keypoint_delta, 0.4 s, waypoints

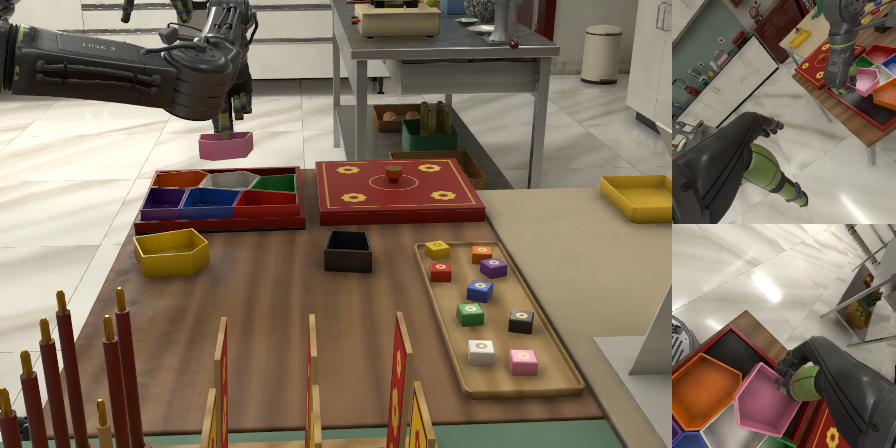R -203 401 1445, 6 96 -28, -20 29 94, 0, tips 15 41 125, 24 54 125, 5 53 126, -10 43 56, -22 42 51. L -357 221 1666, 0 100 0, -100 0 4, 96, tips 15 12 123, 21 -106 124, 4 -106 125, -13 -107 122, -28 -104 102. Base. Camera 495, 0 37 93, 100 1 0

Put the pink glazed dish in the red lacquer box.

R500513533488500498493500499t501518493i498491496m500492496r500500501l500500500 L500500500 B500500500
